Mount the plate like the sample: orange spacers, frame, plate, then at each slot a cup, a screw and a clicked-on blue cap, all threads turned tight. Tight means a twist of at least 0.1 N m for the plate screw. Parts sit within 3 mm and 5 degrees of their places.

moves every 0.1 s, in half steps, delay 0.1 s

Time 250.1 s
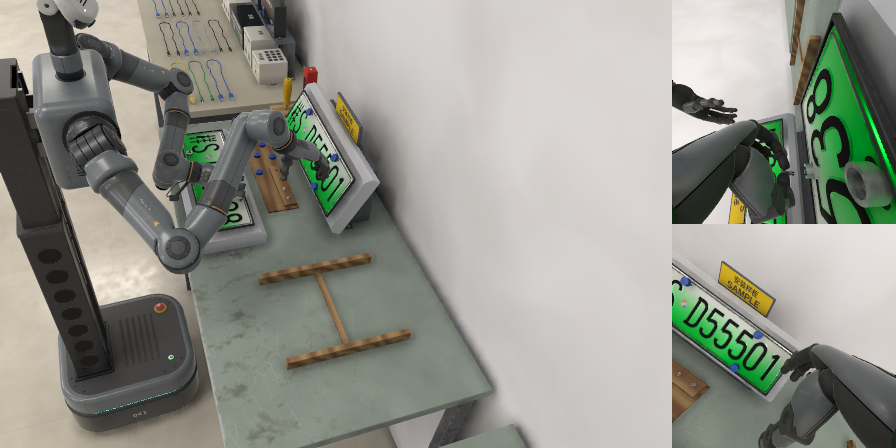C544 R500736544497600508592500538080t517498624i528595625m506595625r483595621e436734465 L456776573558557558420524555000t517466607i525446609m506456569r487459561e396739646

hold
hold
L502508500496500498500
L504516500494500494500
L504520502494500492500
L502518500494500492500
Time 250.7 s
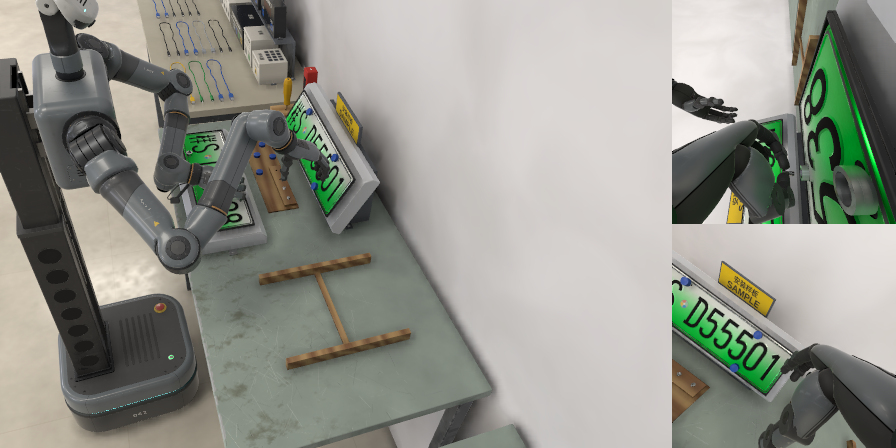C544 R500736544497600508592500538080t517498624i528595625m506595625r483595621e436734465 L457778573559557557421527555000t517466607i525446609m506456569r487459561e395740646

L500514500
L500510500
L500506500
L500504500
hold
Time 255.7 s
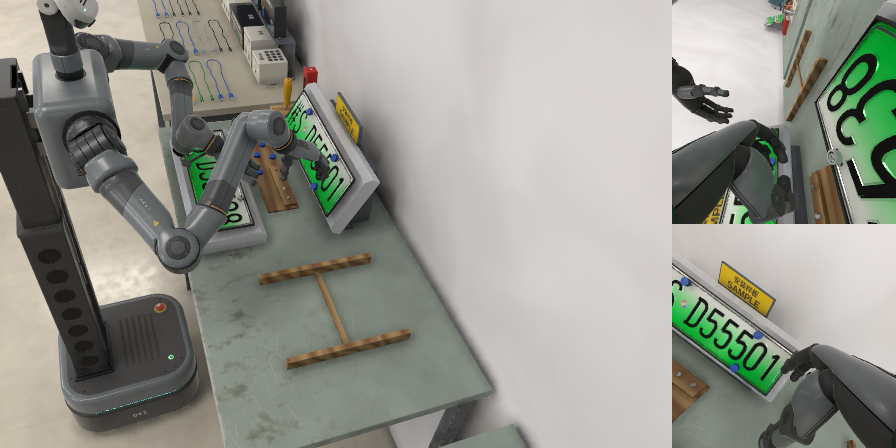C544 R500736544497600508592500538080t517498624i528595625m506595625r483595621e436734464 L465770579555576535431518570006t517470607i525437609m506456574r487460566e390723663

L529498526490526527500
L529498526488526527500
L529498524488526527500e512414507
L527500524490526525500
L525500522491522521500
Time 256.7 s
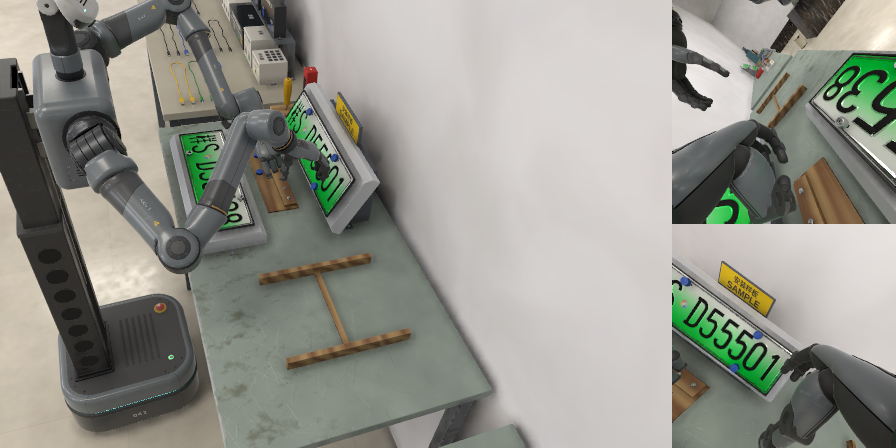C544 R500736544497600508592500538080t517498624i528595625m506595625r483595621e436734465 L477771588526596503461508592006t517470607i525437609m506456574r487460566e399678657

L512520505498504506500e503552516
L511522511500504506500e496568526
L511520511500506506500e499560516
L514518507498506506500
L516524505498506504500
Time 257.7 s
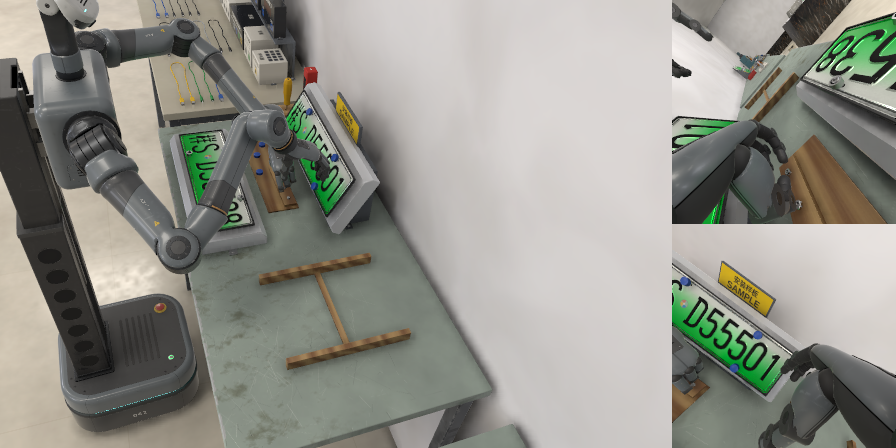C544 R500736544497600508592500538080t517498624i528595625m506595625r483595621e436734465 L487789593518598498468508594006t517470607i525437609m506456574r487460566e403703656

hold
hold
hold
hold
L510504493e509502488
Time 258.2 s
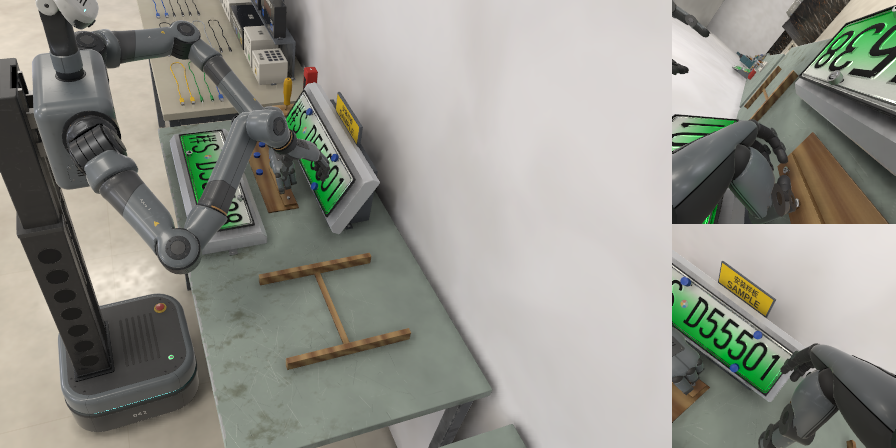C544 R500736544497600508592500538080t517498624i528595625m506595625r483595621e436734465 L487790593518598498468508594006t517470607i525437609m506456574r487460566e404704655

L521510485e520510475
L527516480
L527516480
L519516487
L510514495
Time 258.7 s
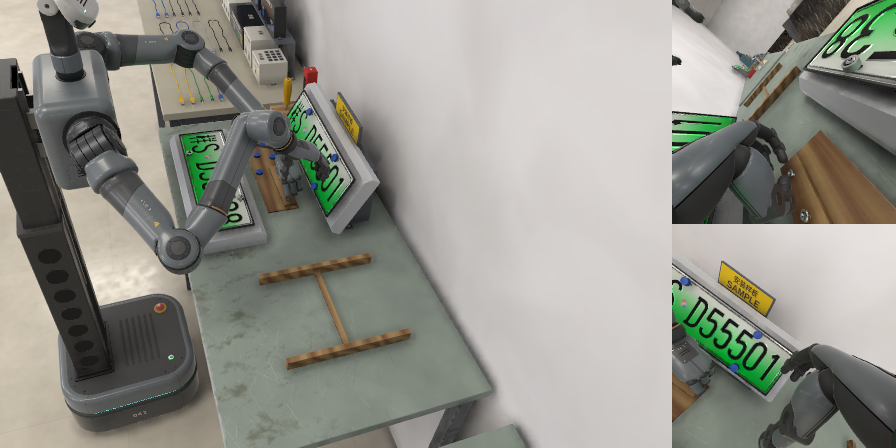C544 R500736544497600508592500538080t517498624i528595625m506595625r483595621e436734465 L492793588517598498468508594006t517470607i525437609m506456574r487460566e407708649

L502514498
L500512500
hold
L500502500
Lt500499501i500503500
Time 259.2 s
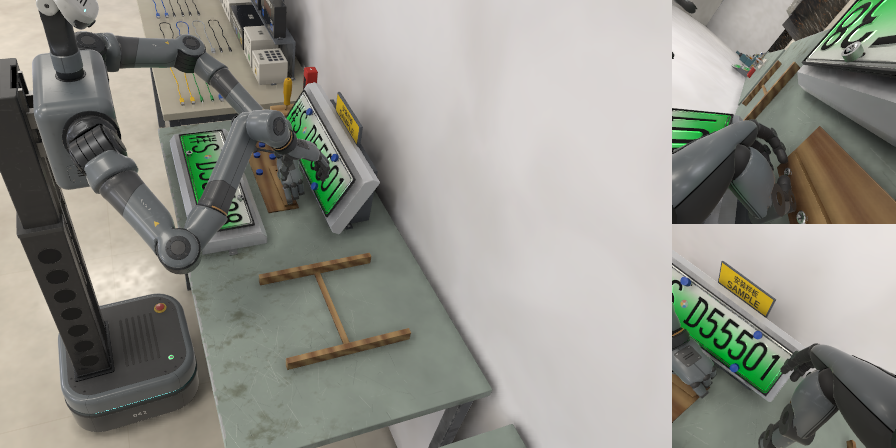C544 R500736544497600508592500538080t517498624i528595625m506595625r483595621e436734465 L493796588518598498468508594006t517470607i525437609m506456574r487460566e408711647

Lt500496501i499505500
Lt500496500i499505499
Lt500496500i499506500
Lt500497500i499505500
Li499505500
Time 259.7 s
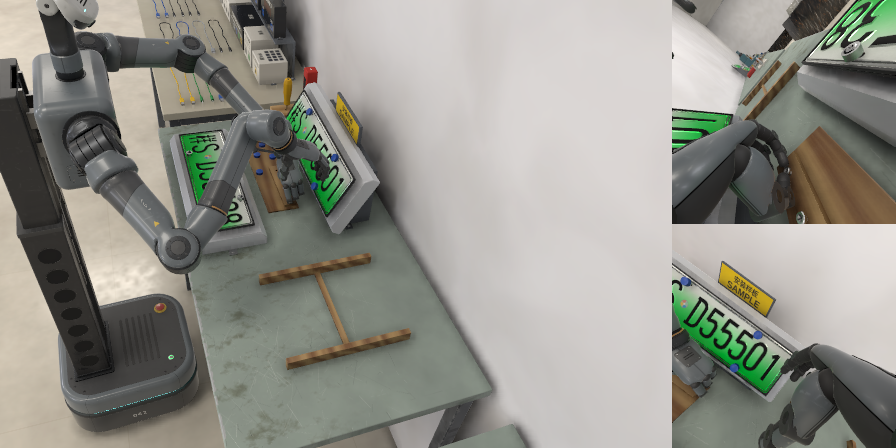C544 R500736544497600508592500538080t517498624i528595625m506595625r483595621e436734465 L493796588518598498468508594000t517466608i525444609m506456574r487460566e408711647

Lt501501499i500501499
Lt501498497i500503497m500500498r500500498
Lt501497497m500500497r500500497
L500500500500502500500t501495498i500503499m500500497
Lm500500497r500500497
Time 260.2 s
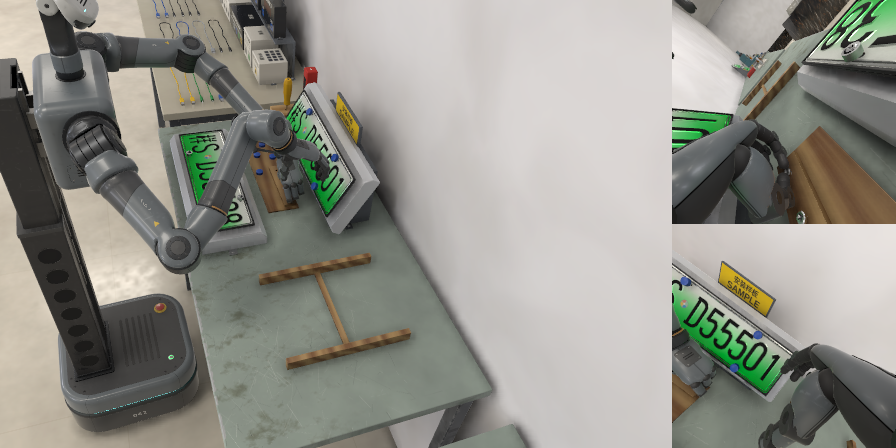C544 R500736544497600508592500538080t517498624i528595625m506595625r483595621e436734465 L493796588518598498468508594000t517466607i525446608m506456572r487460564e408711647

Lm500500497r500500497
Lm500500497r500500497
Li500504498m500500497r500500497
L500492500
L500484500m500500497r500499498
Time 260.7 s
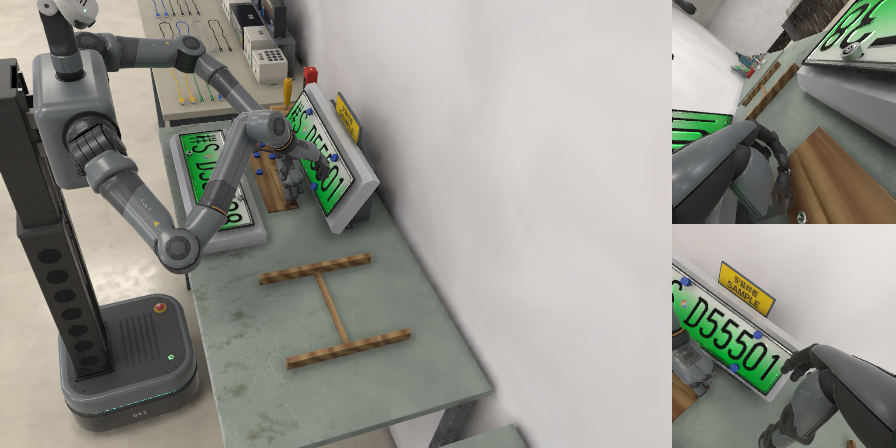C544 R500736544497600508592500538080t517498624i528595625m506595625r483595621e436734465 L493796588518598498468508595000t517466607i525445609m506456568r487460560e408711647

L500478500
L496478500
L486474495
L476466493e493456518
L470454492
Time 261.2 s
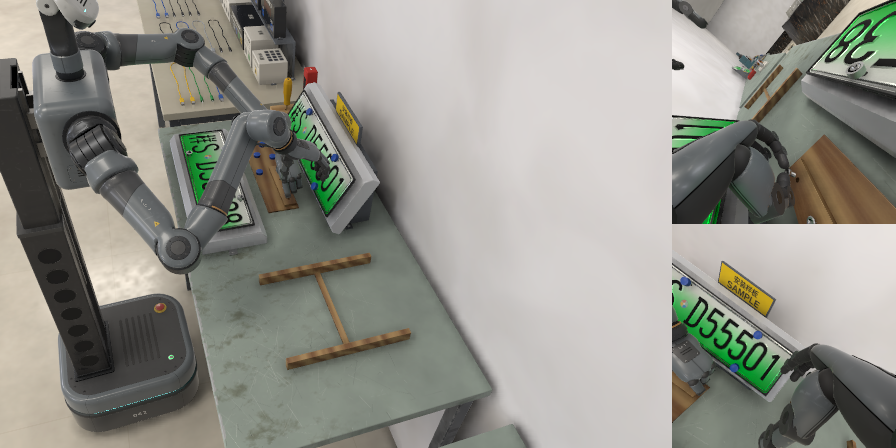C544 R500736544497600508592500538080t517498624i528595625m506595625r483595621e436734465 L492791588518598498468508595000t517466608i525445609m506456565r487459558e408707650

L467442488r500499500
L449442479500508502500
L431448474500518502500e481452523
L418468467500526500500e479468523
L410488463500532500500e479492523
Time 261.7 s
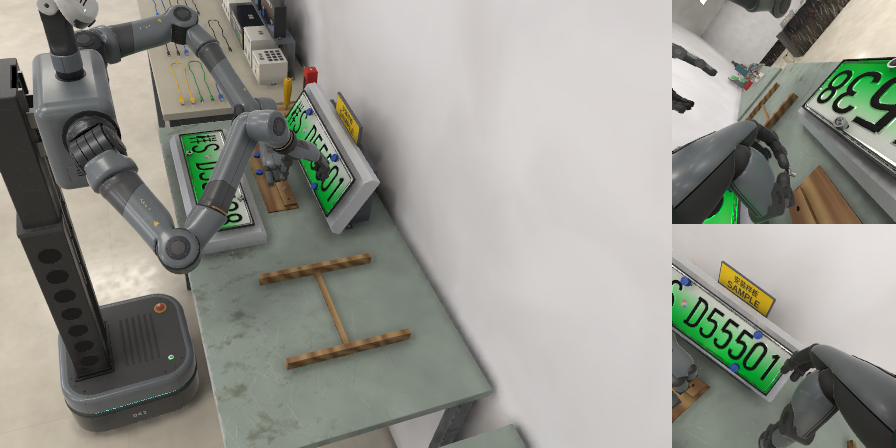C544 R500736544497600508592500538080t517498624i528595625m506595625r483595621e436734465 L480777583518598497474508596000t517466608i525445609m506456565r487458558e403692656

L408500460500536502500e483508519
L408500460500536502500e487504513
L408500458500536502500e491506510
L408500460500536502500e494508508
L408502460500536502500e498508504
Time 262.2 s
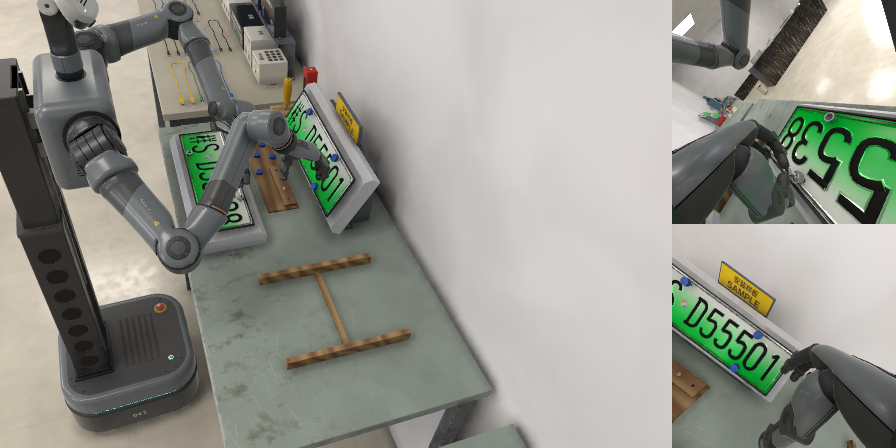C544 R500736544497600508592500538080t517498624i528595625m506595625r483595621e436734465 L453775571516598491509507599000t517466608i525445609m506456565r487458558e399691660

L410500461498536500500e500504500
L422500465498532500500e502502498
L434500472500526502500e504502496
L455498479500518502500e504502496
L471500488500512502500e504502496
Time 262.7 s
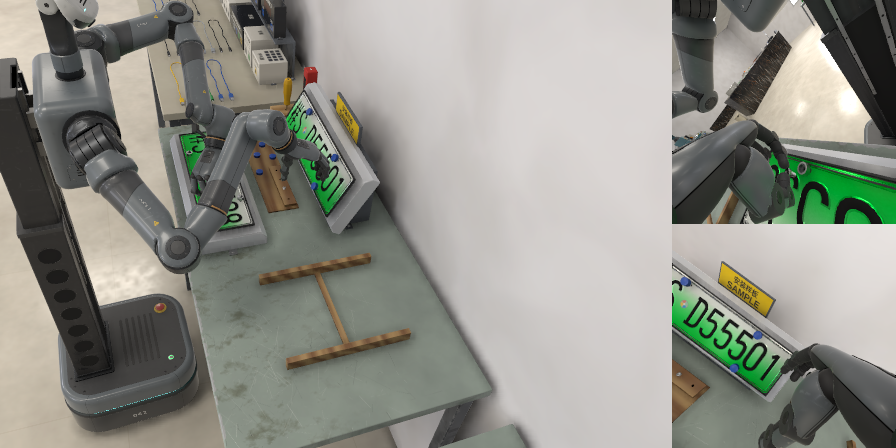C544 R500736544497600508592500538080t517498624i528595625m506595625r483595621e436734465 L432776562512598487537507593000t517466608i525445609m506456565r487458558e399692660

L488500495
hold
hold
hold
hold
L502514498
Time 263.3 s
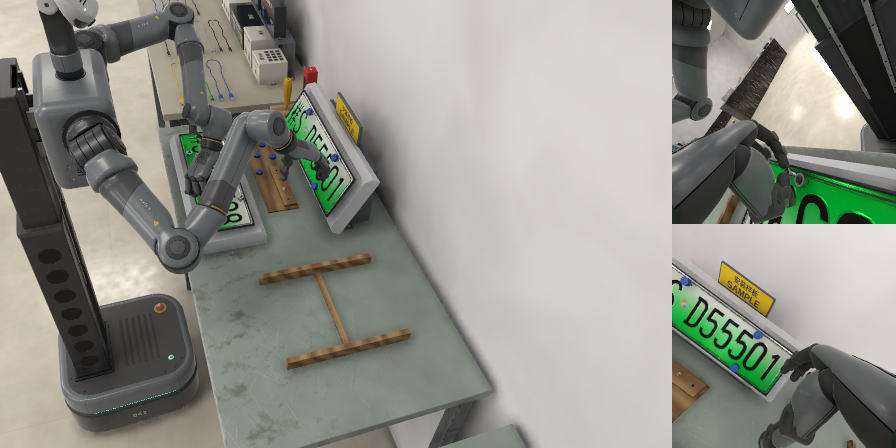C544 R500736544497600508592500538080t517498624i528595625m506595625r483595621e435734464 L429776561511598487540508591000t517466608i525445609m506456565r487458558e400692660

L504526498
L504526498
L502520498
L502514498
L500510498
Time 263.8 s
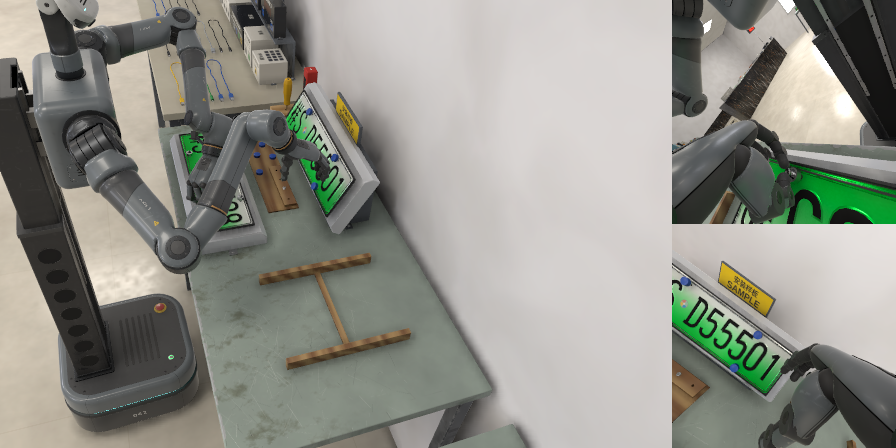C544 R500736544497600508592500538080t517498624i528595625m506595625r483595621e435734464 L430781561511598487540508591000t517466608i525445609m506456565r487458558e401695659

L498508498
L498508500
L500506502
L500506500
Lt500496498
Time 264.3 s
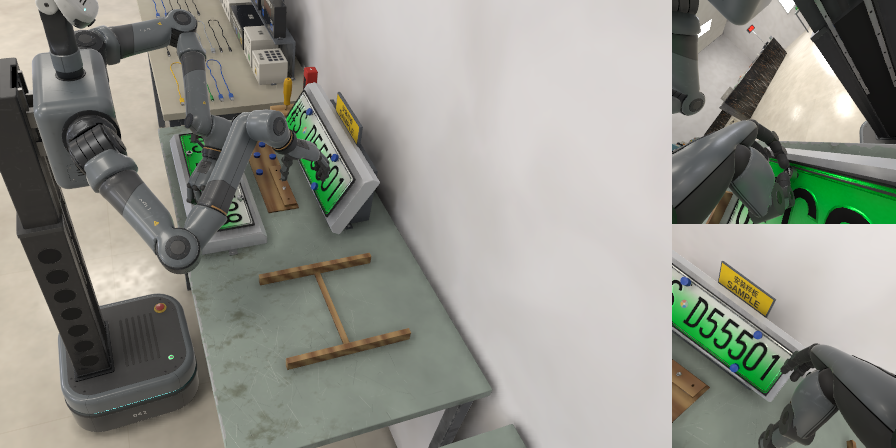C544 R500736544497600508592500538080t517498624i528595625m506595625r483595621e435734464 L430783561511598486540508591000t517466607i525445609m506456565r487458558e402697658

hold
hold
Lt501498499i500502499
Lt501500500i500500501
Lt500501500i500499500
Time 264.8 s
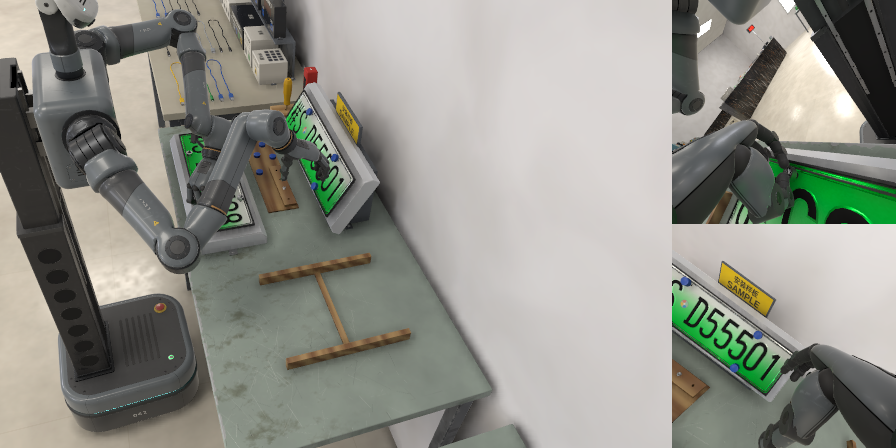C544 R500736544497600508592500538080t517498624i528595625m506595625r483595621e435734464 L430783561511598487540508591000t517466607i525445609m506456565r487458558e402697658

Lt500502500i500498500
Lt500503500i500497500
Lt500504500i500496500
Lt501506501i501492501m500500504r500501503
Lt501506501i501492500m500500506r500501505
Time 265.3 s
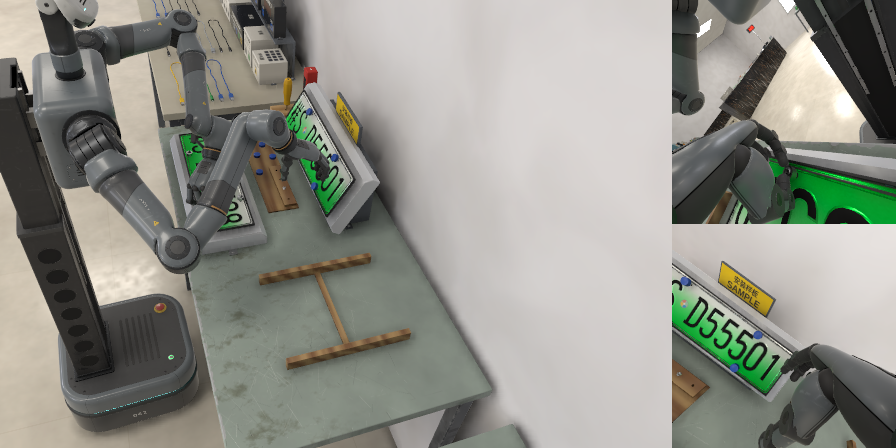C544 R500736544497600508592500538080t517498624i528595625m506595625r483595621e435734464 L430783561511598487540508591003t517469606i525442609m506456565r487458558e402697658

Lt500506501i500496500m500500506r500501506
Lt500504502m500500505r500501505
Lt500501501i500501500m500500504
Lt500497500r500500502
Lt500496499
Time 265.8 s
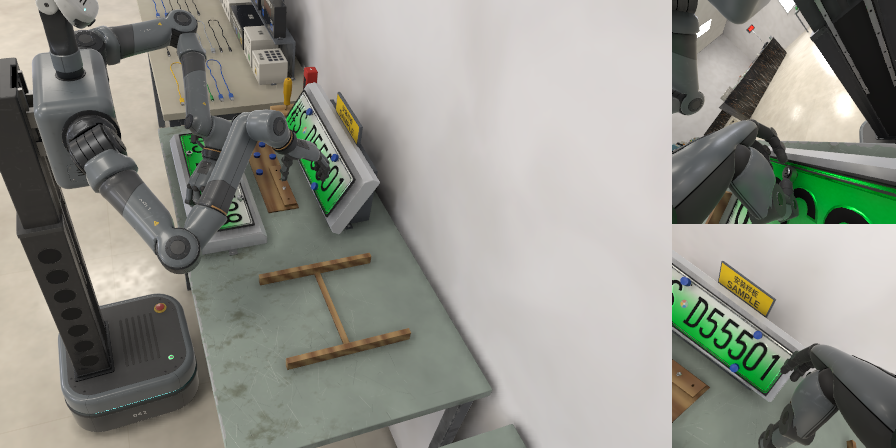C544 R500736544497600508592500538080t517498624i528595625m506595625r483595621e435734464 L430784561511598487540508591011t517474608i525437609m506456574r487460566e402697658

Lt500497500
Lt500498500
L506494504
L513486509500498500500
L533486520500494500500
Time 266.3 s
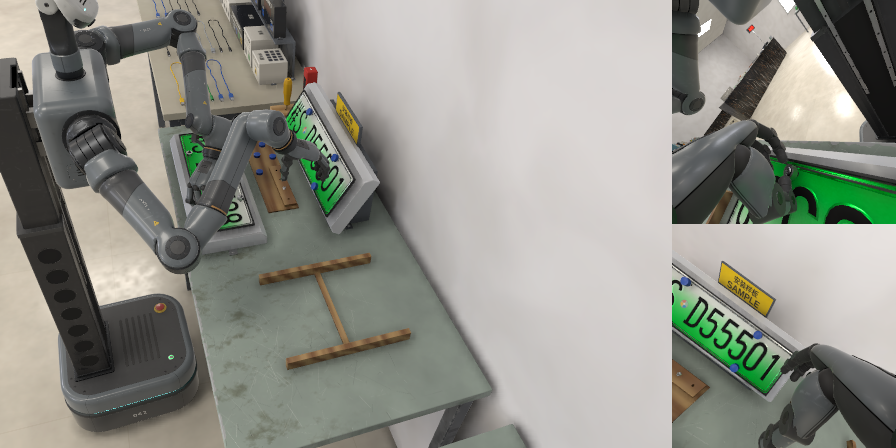C544 R500736544497600508592500538080t517498624i528595625m506595625r483595621e435734464 L431783561511598487540508591007t517470608i525437609m506456574r487460567e401697658

L558494538500488500500e491502510
L577500551500484500500e491506512
L587500555500484500500e494512508
L587500555500484500500e498514502
L587500555500484500500
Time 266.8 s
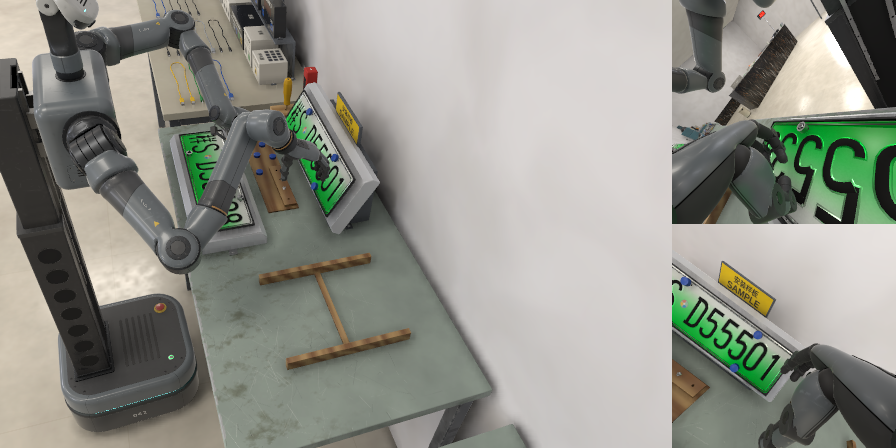C544 R500736544497600508592500538080t517498624i528595625m506595625r483595621e436734465 L449781573513598488529508595007t517470608i525437609m506456574r487460567e399699660

L589500553502482500500
L589500555502482498500e511512489
L587502555500484498500e515514483
L589504555500484498500e519518477
L579516547502486500500
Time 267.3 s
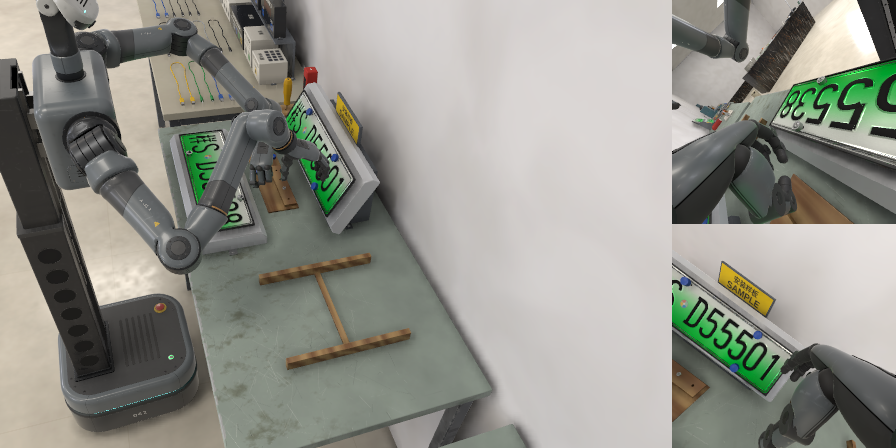C544 R500736544497600508592499538080t517498624i528595625m506595625r483595621e436734465 L473781588514598490513508599007t517470608i525437609m506456574r487460567e401703658

L562532536502490500500
L543538523502494498500
L523532511
L510518503
L502508500
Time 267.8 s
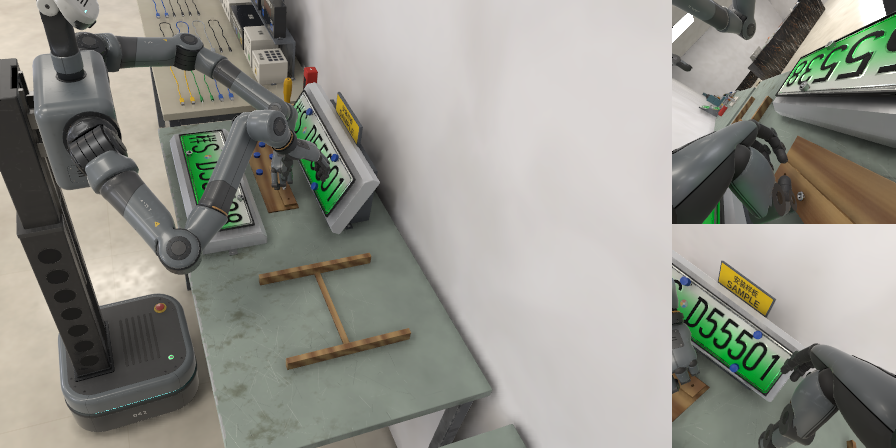C544 R500736544497600508592500538080t517498624i528595625m506595625r483595621e436734465 L486789595515598492507508599007t517470608i525437609m506456574r487460567e406711650

hold
hold
hold
hold
L507508512
L513520523
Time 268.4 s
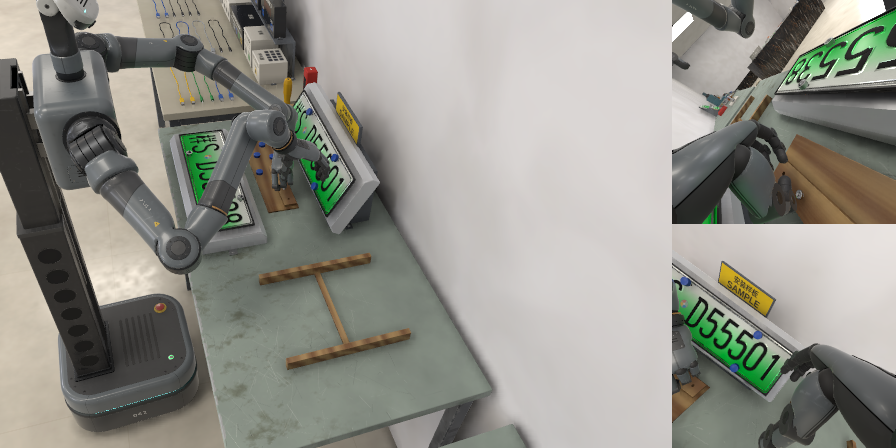C544 R500736544497600508592500538080t517498624i528595625m506595625r483595621e436734465 L486790595516598492507507599007t517470608i525437609m506456574r487460567e406712650

L513524523
L509524515
L506518508
L500514502
L498508500
